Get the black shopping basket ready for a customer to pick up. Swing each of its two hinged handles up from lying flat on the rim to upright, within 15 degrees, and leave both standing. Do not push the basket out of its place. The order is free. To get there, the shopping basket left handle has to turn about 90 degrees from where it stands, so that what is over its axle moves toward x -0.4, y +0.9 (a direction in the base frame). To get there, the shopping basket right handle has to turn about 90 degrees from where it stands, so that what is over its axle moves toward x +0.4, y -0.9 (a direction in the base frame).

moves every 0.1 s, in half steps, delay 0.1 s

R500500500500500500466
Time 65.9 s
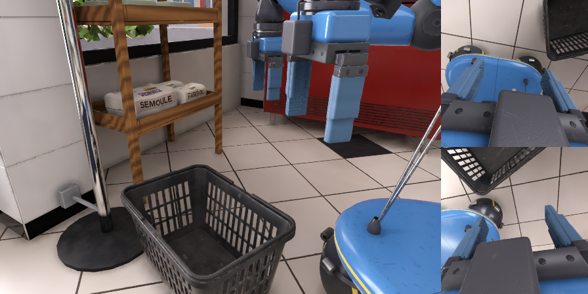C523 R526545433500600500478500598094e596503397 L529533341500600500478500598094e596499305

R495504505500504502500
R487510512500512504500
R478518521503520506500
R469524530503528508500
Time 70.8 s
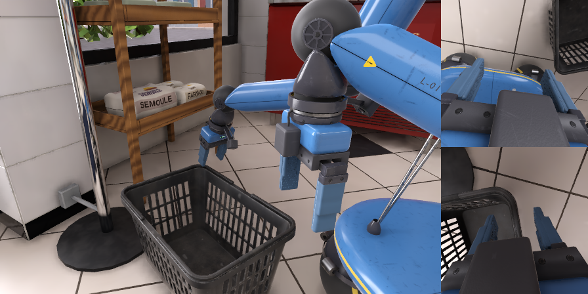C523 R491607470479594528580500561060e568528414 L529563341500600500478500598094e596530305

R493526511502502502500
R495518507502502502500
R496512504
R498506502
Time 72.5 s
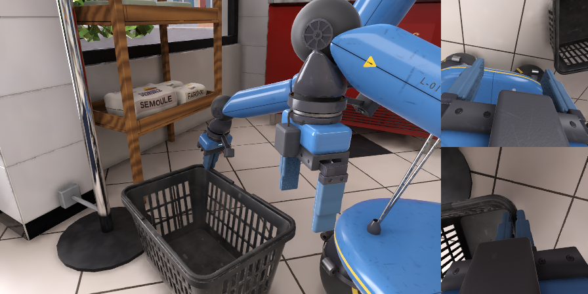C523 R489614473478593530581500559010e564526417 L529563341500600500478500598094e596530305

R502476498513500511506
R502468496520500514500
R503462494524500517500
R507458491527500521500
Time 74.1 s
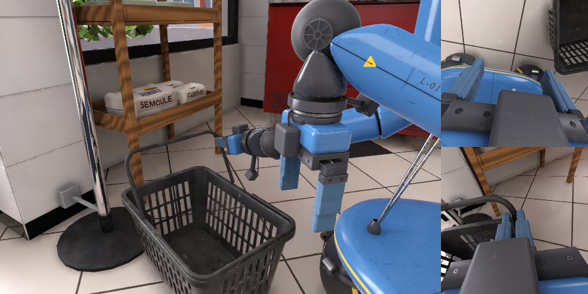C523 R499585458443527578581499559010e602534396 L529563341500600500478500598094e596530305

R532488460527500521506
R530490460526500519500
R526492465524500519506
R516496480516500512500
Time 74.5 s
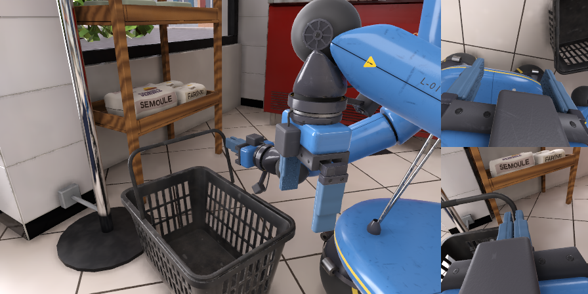C523 R505583450441504580581500559006e604533397 L529564341500600500478500598094e596530305

R505498495506500503497
hold
R500500500500502500500
hold
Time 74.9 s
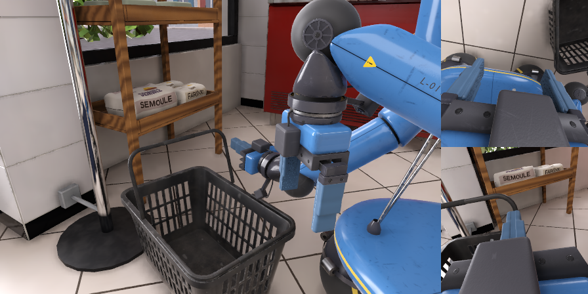C523 R508582447441492580580500560000e603534397 L529564341500600500478500598094e596530305

R500500500
R500500500500500500530
hold
hold
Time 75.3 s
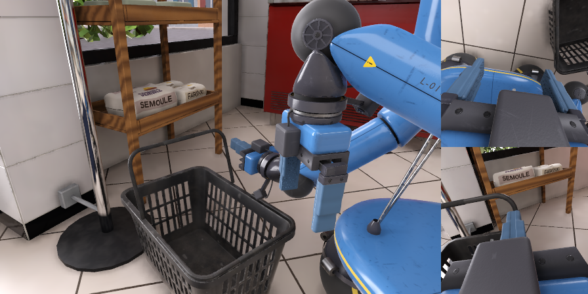C523 R508582447441492581581500559000e602534397 L529563341500600500478500598094e596530305

hold
hold
hold
R500498500500500500510
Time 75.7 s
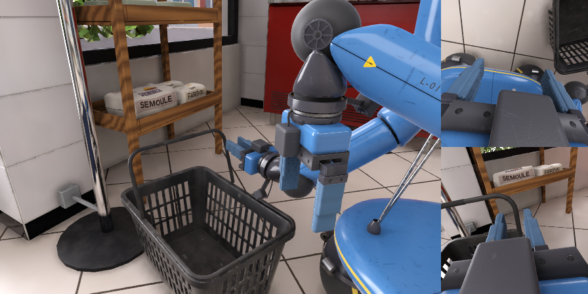C523 R508582447441492581581500559030e602534397 L529563341500600500478500598094e596530305

R505500493
R512502484
R516502480
R518500478
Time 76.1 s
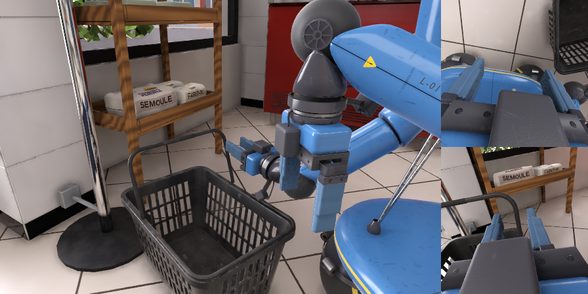C523 R509582445441492581581500559040e603534397 L529564341500600500478500598094e596530305

R512500484
R505500493
hold
hold
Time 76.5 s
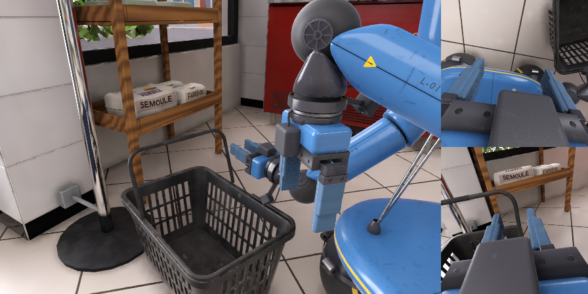C523 R512582442441492581581500559040e606533398 L529563341500600500478500598094e596530305

R496500502498500498500
R486502520491498493500
R476502535482498486500
R474500537480498484500
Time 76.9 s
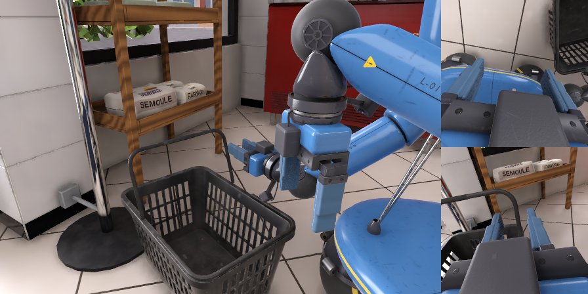C523 R510583445441499580580500559040e606533398 L529564341500600500478500598094e596530305

R478500533482496488500
R479502529
R481502524498500498500
R484502518
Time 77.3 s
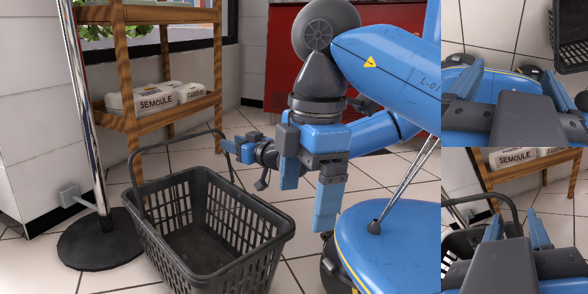C523 R505583451439511579579500561040e607533396 L529563341500600500478500598094e596530305

R491502511
R496500504
hold
hold
R500498500500500500469
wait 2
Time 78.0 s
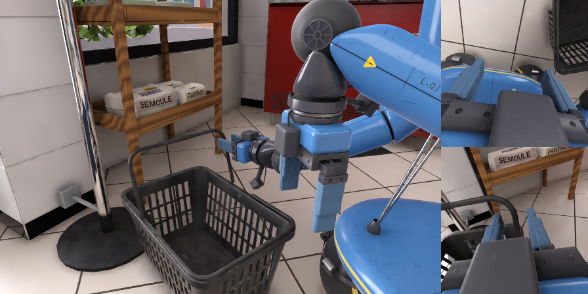C523 R503583454440511579579500561040e604533396 L529564341500600500478500598094e596530305

hold
R500500500
hold
hold
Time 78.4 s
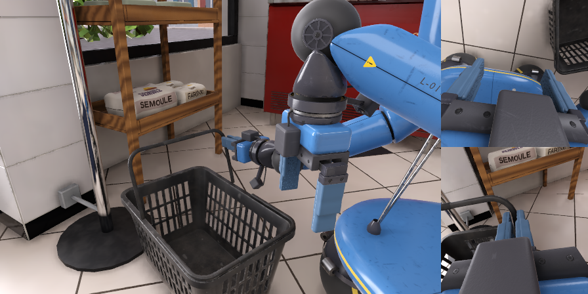C523 R503583454440511579579500561008e604533396 L529563341500600500478500598094e596530305

hold
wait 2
R507498493504500504497
R512494484509500507500
R516494480513500511500
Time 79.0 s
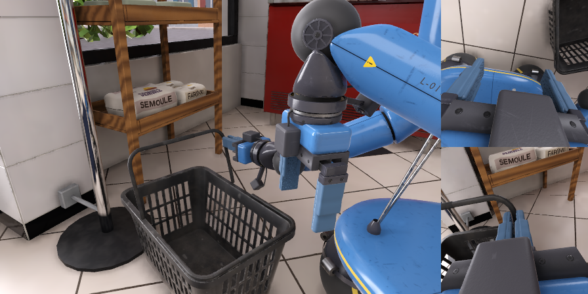C523 R504583453440508579580500561008e604533396 L529564341500600500478500598094e596530305

R518494478516500512500
R518496478516500512500
R516494478516500512500
R514496480516500512500
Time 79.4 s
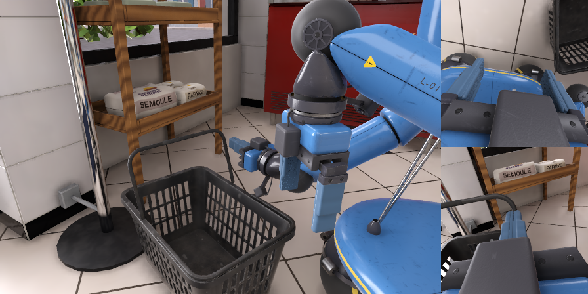C523 R507582448439494579580500561000e604534397 L529563341500600500478500598094e596530305

R512498484513500511500
R507500491
hold
hold
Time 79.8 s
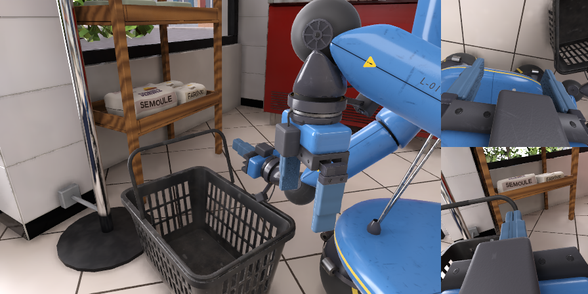C523 R509582445440484579579500561000e601534397 L529563341500600500478500598094e596530305

R498500504500500498530
R497500506498500496500
R489502513491500495500
R482504522487500491500
R479504529484500488500
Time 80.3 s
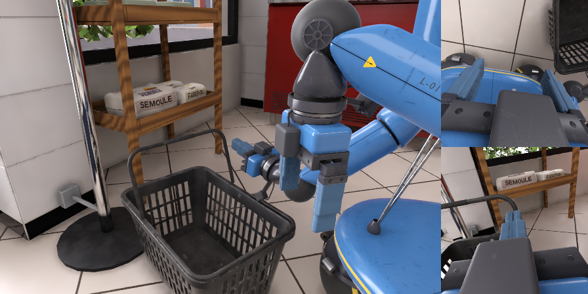C523 R508582447440488579579500561001e602534397 L529563341500600500478500598094e596530305

R479506531484500486500
R479506529484500488500
R481504526485500490500
R484502522489500491500
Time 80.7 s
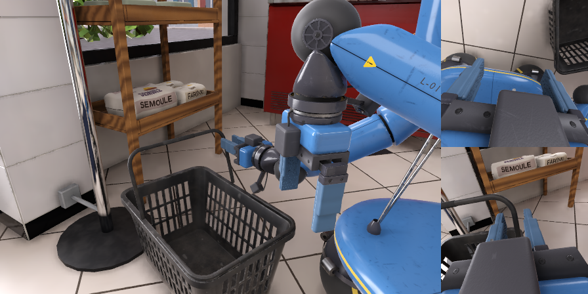C523 R503583453439503580580500561030e602534396 L529563341500600500478500598094e596530305

R488502516491498493500
R493502507
R498500502498500498500
hold
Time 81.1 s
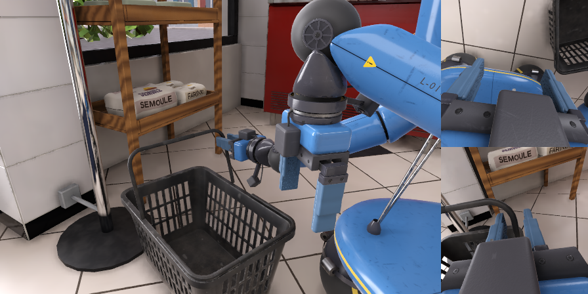C523 R501584457439511579579500561030e602534396 L529564341500600500478500598094e596530305

R502500500500500500479
hold
R500500500
hold
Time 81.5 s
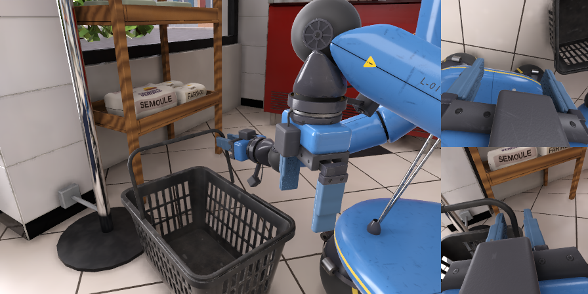C523 R501584457439512579579500561026e602534396 L529563341500600500478500598094e596530305

hold
hold
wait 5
R498496498
hold
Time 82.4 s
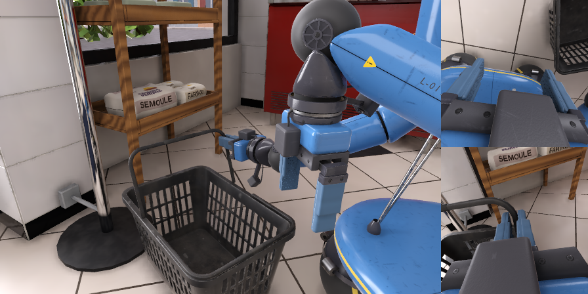C523 R501584457439512578579499561012e602534396 L529564341500600500478500598094e596530305

R500498500
hold
hold
R504496496502502504500
R509494489507502507500
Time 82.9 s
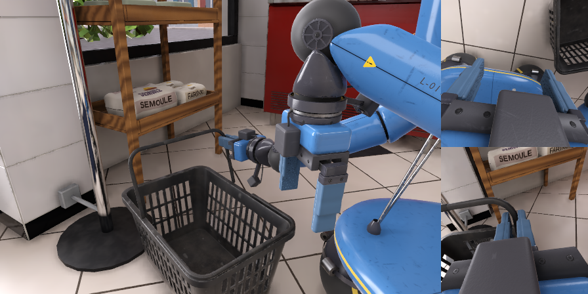C523 R501584457439512578579499561012e602534396 L529564341500600500478500598094e596530305

R512490482512500513500
R518490480514500514500
R518490478516500516500
R518492478516500516500
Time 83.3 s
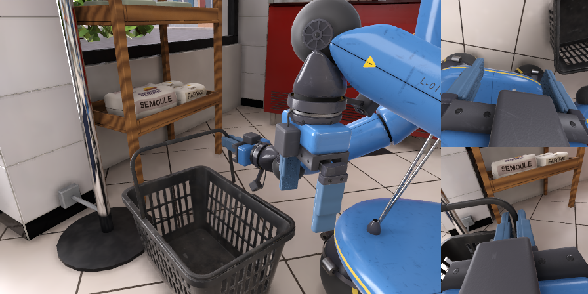C523 R503582453439501579579499561012e602534396 L529564341500600500478500598094e596530305

R516494480514500513500
R512496482509500509500
R509496489507500507500
R505496493503500506500
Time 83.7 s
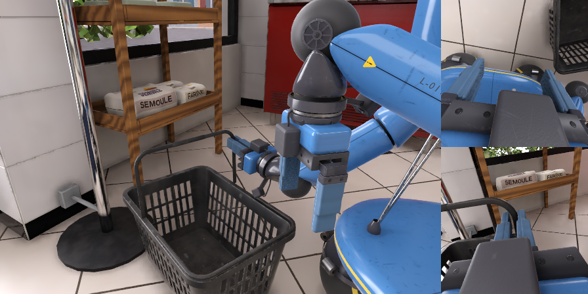C523 R507581449439486578579498561012e600534397 L529564342500600500478500598094e596530305

hold
R500498500500500504500
R500498500
hold
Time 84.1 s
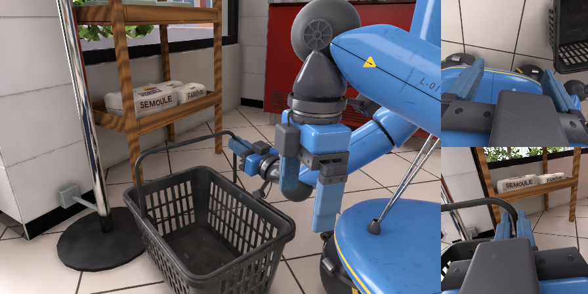C523 R508581448440484578579499561012e599534397 L529564341500600500478500598094e596530305

R500498500498500502518
hold
hold
hold
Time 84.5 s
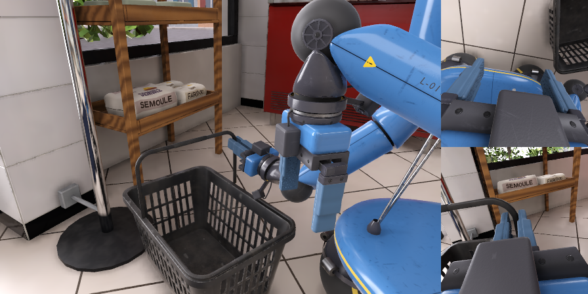C523 R507581448440483578579499561022e599534397 L529563341500600500478500598094e596530305

hold
hold
R502500498
R511498489
R520496478500500500520
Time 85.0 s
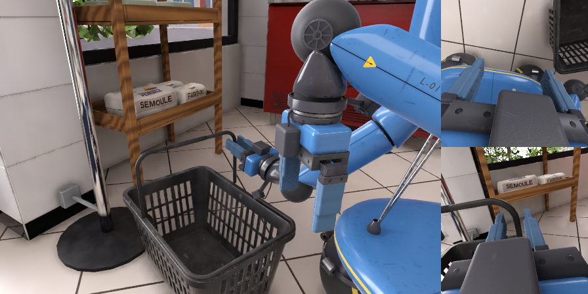C523 R508581447440483578579500561030e599534397 L529564341500600500478500598094e596530305

R525496471
R527496469500500500530
R521496473
R514496480
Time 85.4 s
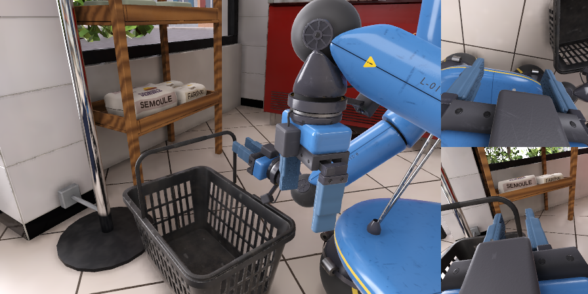C523 R513580441440484578579500561043e604533398 L529564341500600500478500598094e596530305

R506496481499496494500
R502498480498490486500
R497498472498482480500
R496498464497478476500
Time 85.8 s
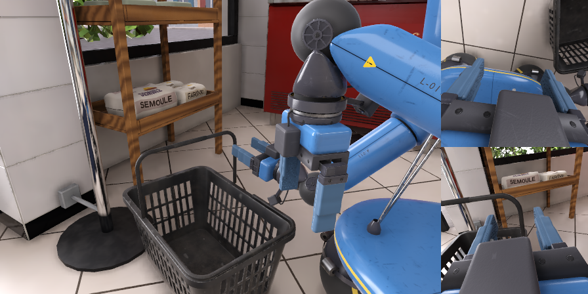C523 R514580437436487576577496564060e610533399 L529564341500600500478500598094e596530305

R497500460497476472500
R499500460497476472500
R499500458497474472500
R497502458497474472500
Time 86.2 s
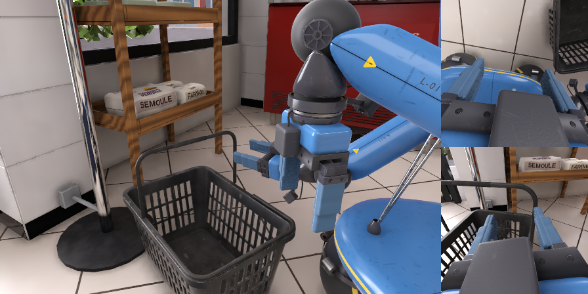C523 R513580428422506562560483578060e622530402 L529564341500600500478500598094e596530305

R499504460497476472500
R499506460497476472500
R501508460497476472500
R501508460497476472500
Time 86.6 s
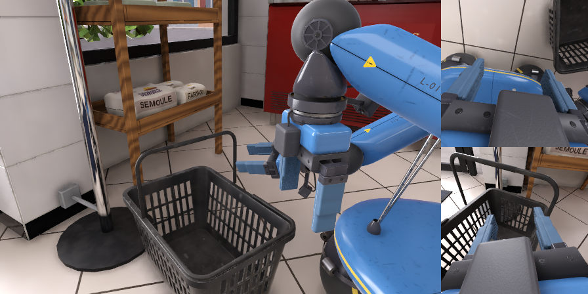C523 R513581418415525546540474588060e630527404 L529564341500600500478500598094e596530305

R501510458497476472500
R503512457497476472500
R503514459497476472500
R503516459497476472500
